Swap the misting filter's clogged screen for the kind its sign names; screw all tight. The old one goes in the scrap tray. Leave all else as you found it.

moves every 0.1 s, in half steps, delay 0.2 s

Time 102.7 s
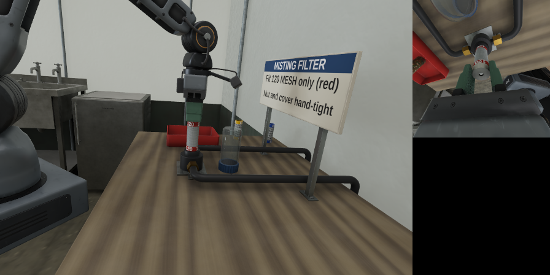C516 R496533398500600500478500403031e426448364

R500500500500612500500
R500500500500612502500
R500500500500610502500
R500500500500598502500
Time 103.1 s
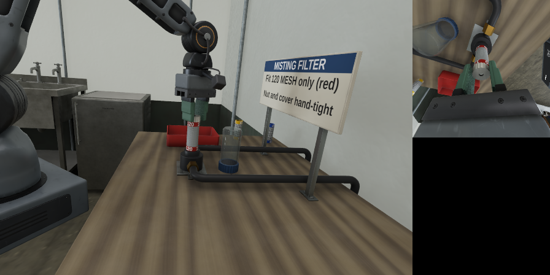C516 R496533398500600500414500449031e426448364

R500500500500584502500
R500500500500570502500
R500500500500560502500
R500500500500548502500
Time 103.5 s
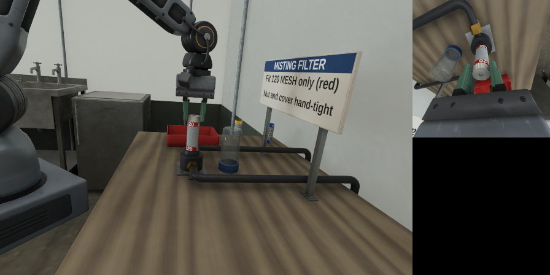C516 R496533398501600500401501514031e426448364

R500500500500540502500
R500500500500532500500
R500500500500526500500
R500500500500518500500
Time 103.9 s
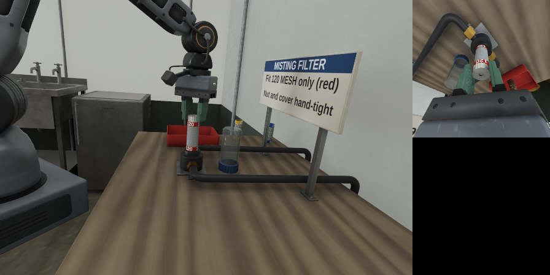C516 R496533398500600500411500545031e426448364

hold
hold
R500500500500502500519
hold
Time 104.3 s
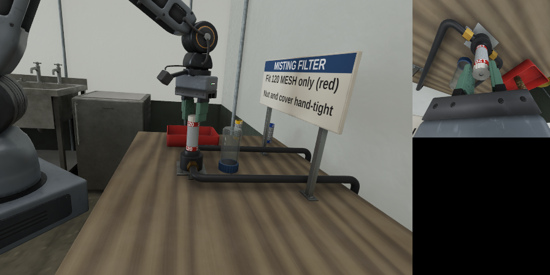C516 R496533398500600500415500553031e426448364

hold
hold
hold
hold
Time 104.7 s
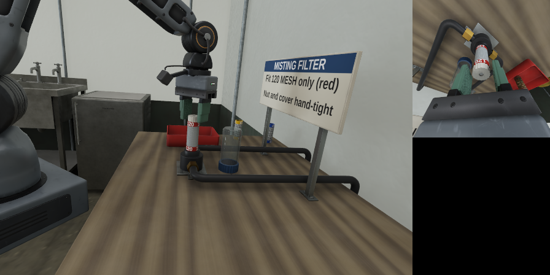C516 R496533398500600500415500553047e426448364

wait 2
R500476500500488500534
R504452502500470500500
R525444503500436500500
R549456507500406500500
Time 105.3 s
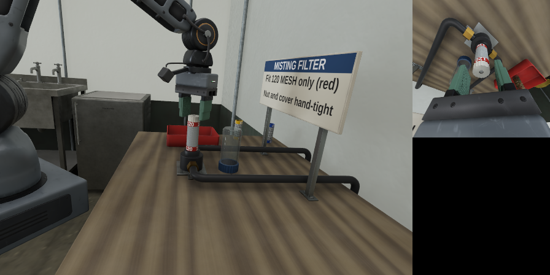C516 R496528398500600500411500545053e425448363

R572478510500388502500
R580496513500384500500
R582514513500386500500
R574526510500392500500
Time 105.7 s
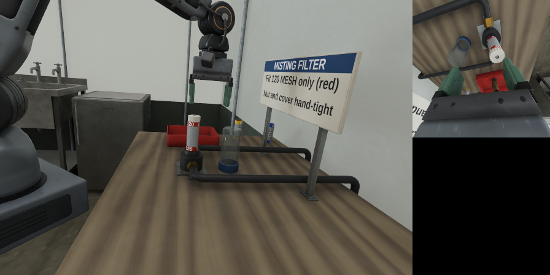C516 R507522400500600500402500482084e430450365

R555534506502414500500
R537536504502440498500
R518530502500468498500
R508522503
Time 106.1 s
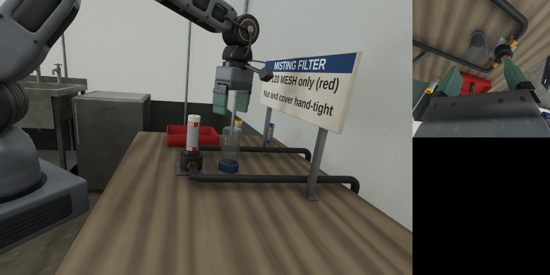C516 R521528402500600500439500421084e445459370

R502516502
R500510500
R500506500
hold
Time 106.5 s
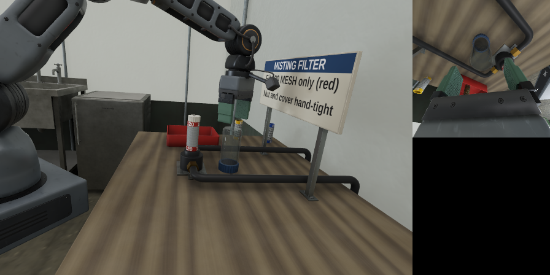C516 R522532402500600500443500418084e447460371

hold
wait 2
R502520500500500500487
R502542500
R500560498
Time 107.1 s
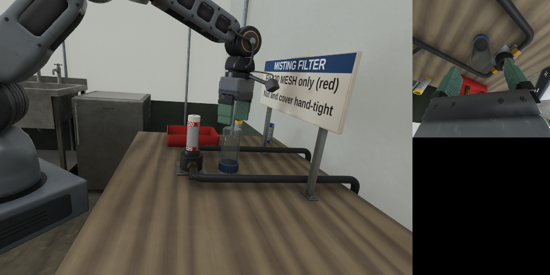C516 R522533402500600500443500418084e447461371

R500562498
R500552500
R500538500
R500524500
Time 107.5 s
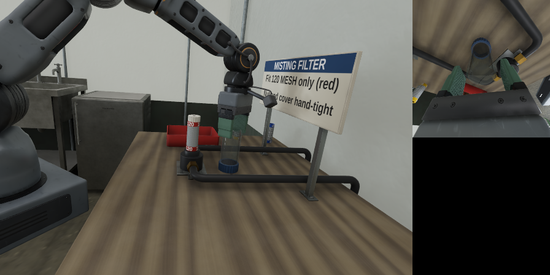C516 R522543402500600500443500418071e450463372

R500516500502500500471
hold
R500502500500500500500
hold
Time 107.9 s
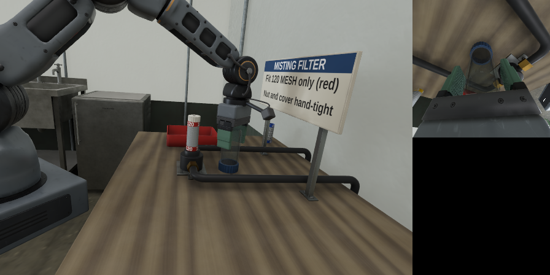C516 R523550402500600500443500418071e451464372

hold
hold
hold
hold
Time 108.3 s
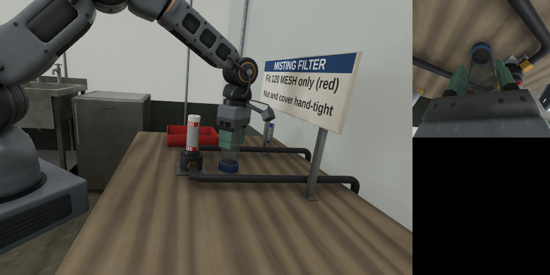C516 R523550402500600500443500418054e451464372

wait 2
R498480500500484500500
R498460500500462500500
R498446500500430500500
R498446500500404500500
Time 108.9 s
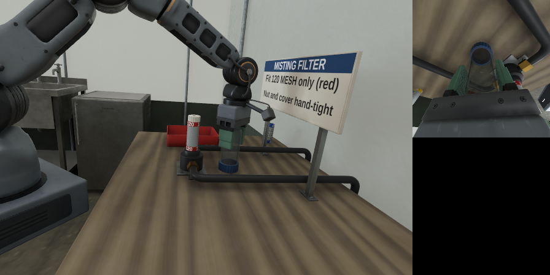C516 R522549402500600500446500416054e451464372

R498446500500392500500
R496446498500388500500
R494446499500386500500
R490446499500386500500
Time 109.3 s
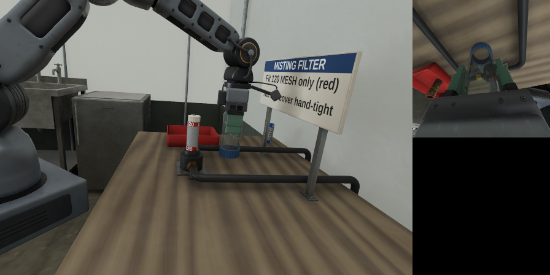C516 R522536402500600500515500401054e447460371

R488446499500386500500
R486448498500386500500
R481450496502386500500
R477452496502386500500
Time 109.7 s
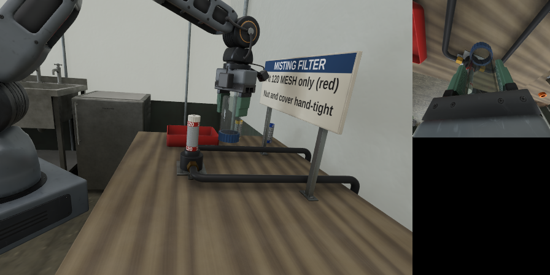C516 R520525402500600500583500444054e443457369

R474452497500388500500
R472454497500388500500
R465460496500386500500
R461464494500386500500
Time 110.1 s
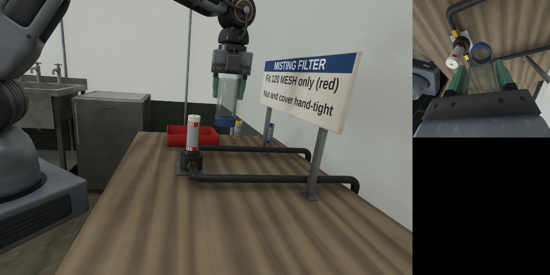C516 R515515401500600500597500523054e437453367

R457470493500386498500
R453474493500388500500
R453478493500392500500
R455486493500400500500
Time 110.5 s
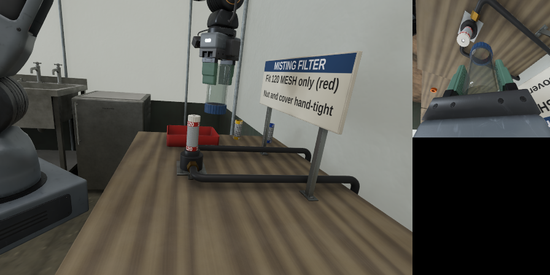C516 R508508400500600500558500582054e431450365

R461498494500422500500
R467510496500446500500
R480516498500470502500
R490516499
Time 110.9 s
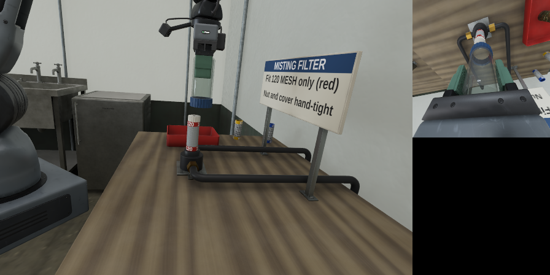C516 R497506399500600500487500599054e421447362

R498514500
R500510500
hold
hold
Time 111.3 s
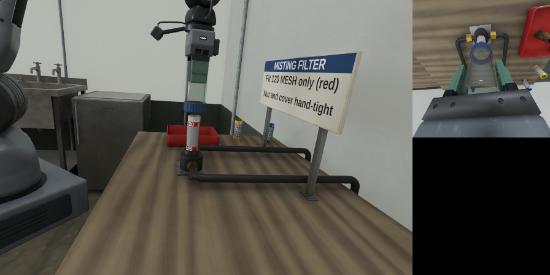C516 R495509398499600500479500598054e420446361

hold
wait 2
R500526500
R500554500
R500584500
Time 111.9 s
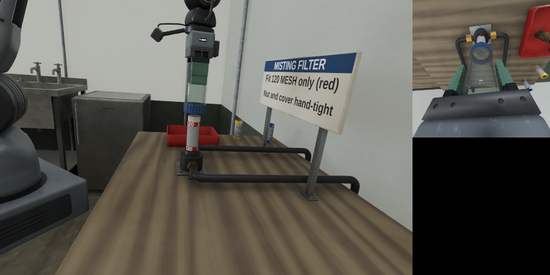C516 R495511398500600500479500598054e421447362

R500598500
R500588500
R500562500
R500538498
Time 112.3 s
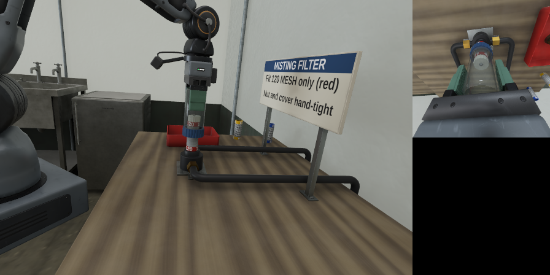C516 R495529398499600500479500598054e425448364

R500526498
R500516500
R500508500
R500502500
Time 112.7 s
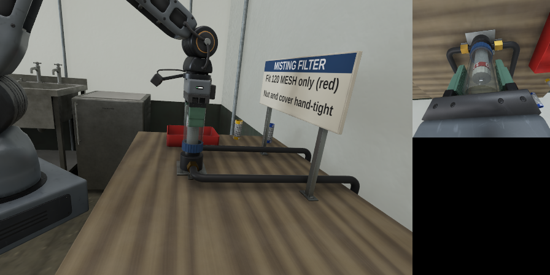C516 R495536398499600500479500598054e427449364

R502502500
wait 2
R502504500500550498500
R502504502500598498500
R502504500500622500500
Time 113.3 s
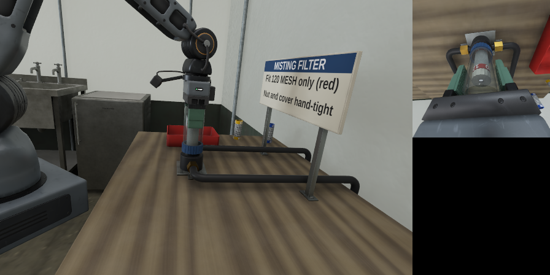C516 R495536398499600500482500598054e427449365

R502504500500624500500
R502504500500624500500
R502504498498624500500
R502504498498626500500
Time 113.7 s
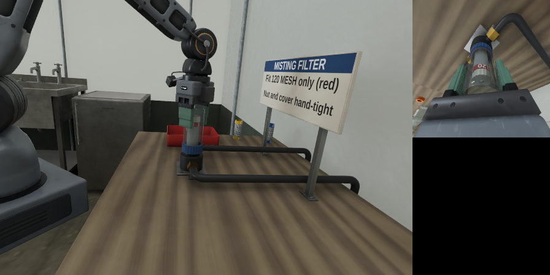C516 R495536399500600500571500571054e427449365

R500504498498626500500
R500504498498624502500
R500504498498624502500
R500504496498624502500
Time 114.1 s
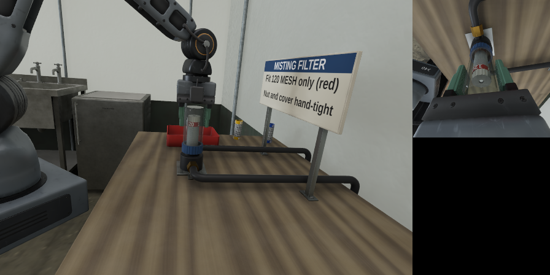C516 R496536399501600500599499489054e427449365

R498504496500624502500
R498504496500624502500
R498504498500626502500
R496504498500626504500
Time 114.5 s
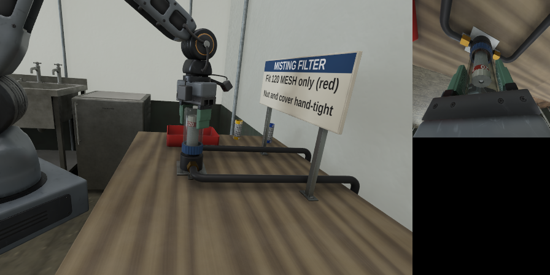C516 R496536399501600500554499416054e427449365

R496504498500624504500
R496504498500624502500
R496504498502624502500
R496504500502624502500
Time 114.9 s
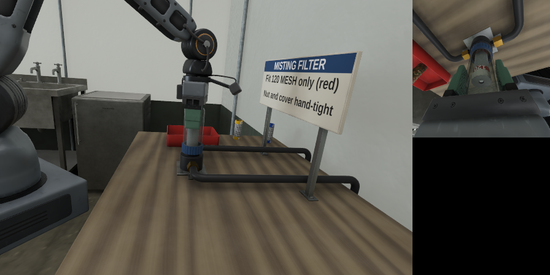C516 R496537398501600499479500402054e427449365

R496504500502626502500
R496504500502626502500
R496504502502624502500
R498504502502624500500
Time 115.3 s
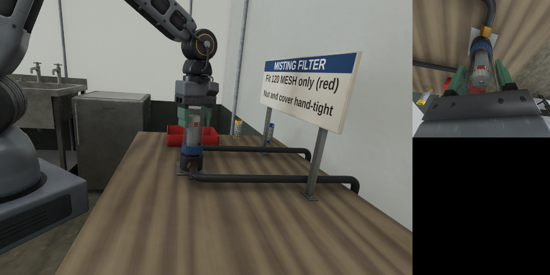C516 R496537398500600499406500465054e427449365

R498504502502624500500
R498504502502624500500
R500504502502616500500
R500504502502576500500
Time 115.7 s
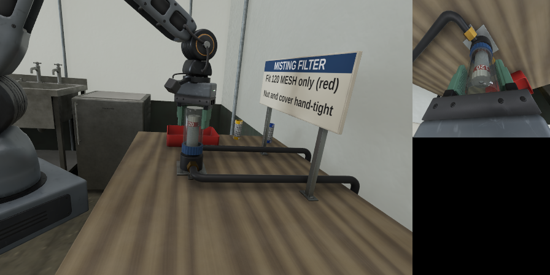C516 R495537398500600499414500551054e428449365

R500504502502532500500
hold
hold
R500500500500500500500
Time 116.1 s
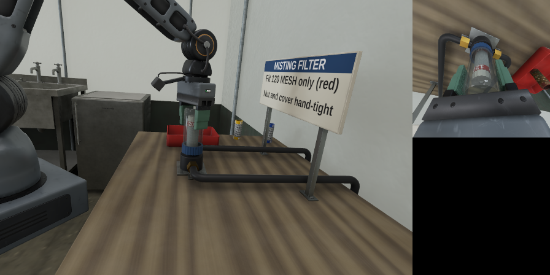C516 R495537398500600499436500577054e428449365

hold
hold
hold
R500500500500500500511
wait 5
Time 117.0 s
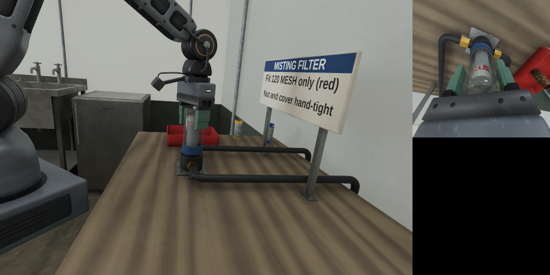C516 R495537398500600499436500577065e427449365

R500500500500496500500
R500502502502460500500
R500504502502414500500
R500502500502384500500
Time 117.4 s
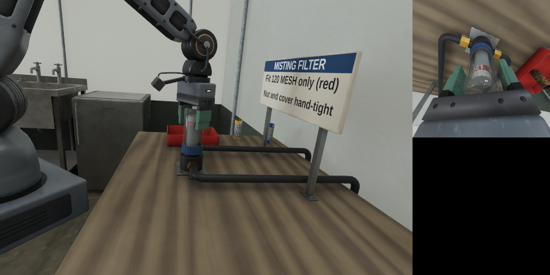C516 R495537398500600500428500569065e428449365

R502500500500376498500
R502500500500376498500
R500500500500378500500
R500500500500378500500
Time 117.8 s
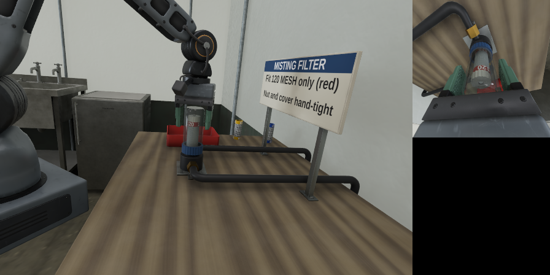C516 R495537398500600500400500490065e428449365

R500498500500376500500
R500498500500376500500
R500498500500376500500
R500500500500376500500
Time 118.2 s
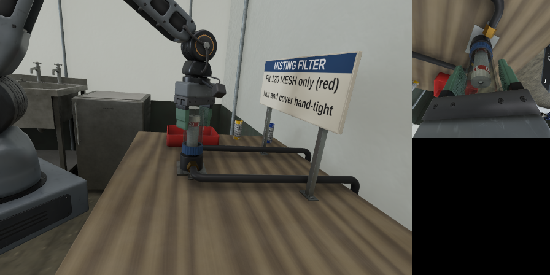C516 R495537398500600500436500423065e428449365

R500500500500376500500
R500500500500378500500
R500500500500378500500
R500500500500376500500
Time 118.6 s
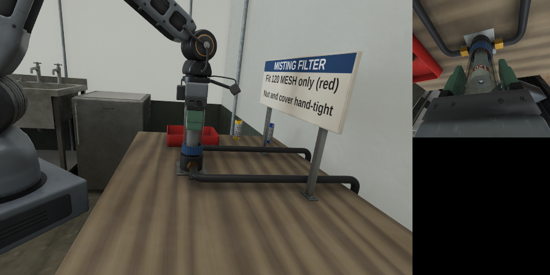C516 R495537398500600500531500405065e427449365

R500498500500376500500
R502498500500376500500
R502500500500376500500
R500500500500376500500
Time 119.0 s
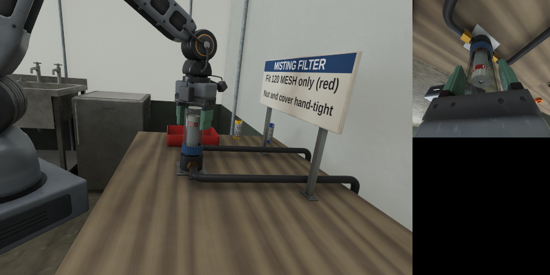C516 R496537398500600500594500465065e427449365

R500500500500380500477
R500498500500418500500
R500500500500464500500
hold
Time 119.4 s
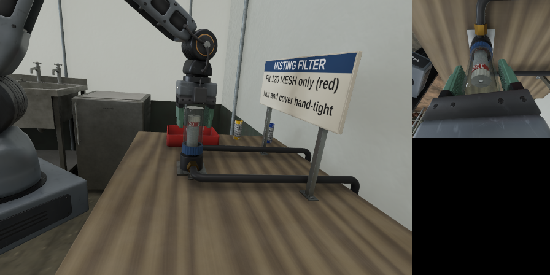C516 R496537398500600500591500541063e428449365

hold
hold
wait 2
R500500500500550500500
R500502500500600500500
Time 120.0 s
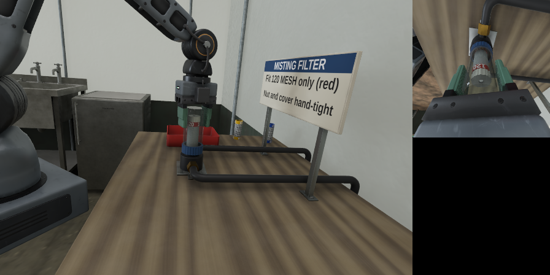C516 R496537398500600500590500545054e428449365

R500502500500622500500
R500502500500622500500
R500502500500624500500
R500502500500624500500
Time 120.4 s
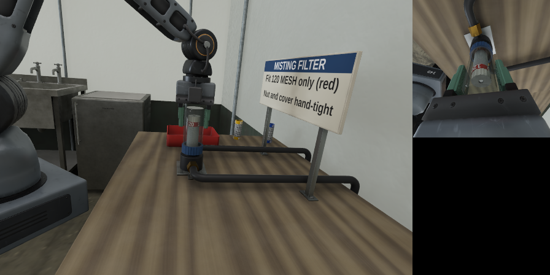C516 R495537398500600500598500479053e428449365

R500502500500624500500
R502502500500624500500
R502502500500624500500
R502502500500622502500
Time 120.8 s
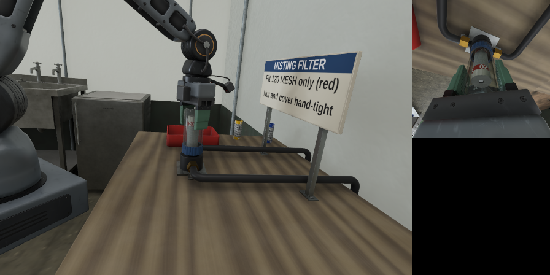C516 R495537398500600500544500410053e427449365

R502502500500622502500
R502502500500624502500
R500502500500624502500
R500502500500624502500
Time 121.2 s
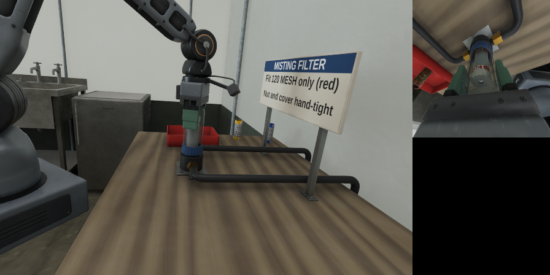C516 R495537398501600500458500409053e427449365

R500502500500624502500
R500502500500624502500
R500502498500624502500
R500502498502624502500
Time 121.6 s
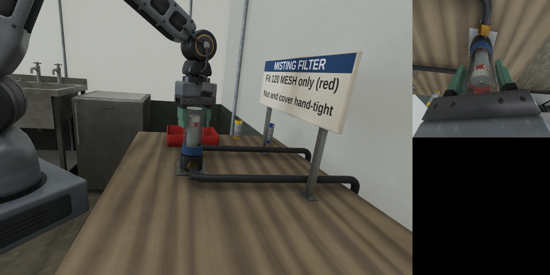C516 R496537399501600500403501476053e428449365

R500502498502624502500
R500502498502614502500
R500502500502574502500
hold
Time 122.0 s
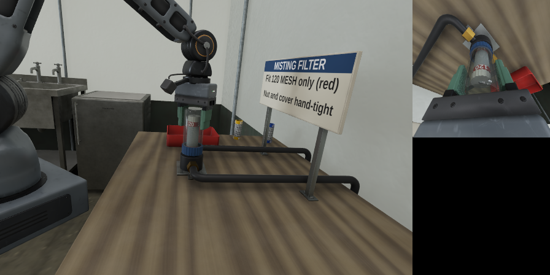C516 R496537398500600499420501560053e428449365

hold
R500500500502500500500
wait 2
R500500500502500500512
hold
